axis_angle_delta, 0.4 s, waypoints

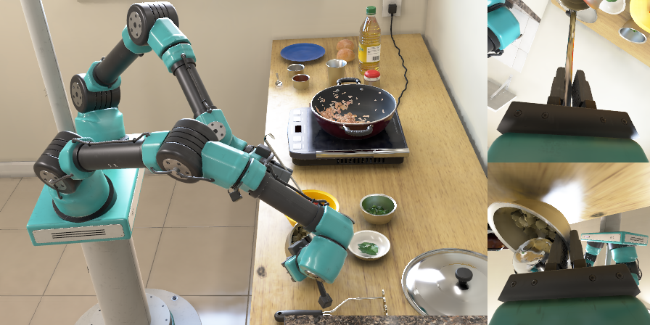R 609 -467 71, -26 71 -65, -84 -50 -22, 9. L 599 -336 237, 86 -37 -34, 25 90 -34, 16. Camera 535 -1554 1098, -2 83 -55, 100 -2 -8

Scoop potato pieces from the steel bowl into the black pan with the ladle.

right position: 0.0 -0.1 -0.1; rotation: -0.70 -0.53 -0.48 1.8; gripper: 0.0
left position: 2.0 -2.0 2.2; rotation: 0.54 0.82 0.18 12.6; gripper: 0.0
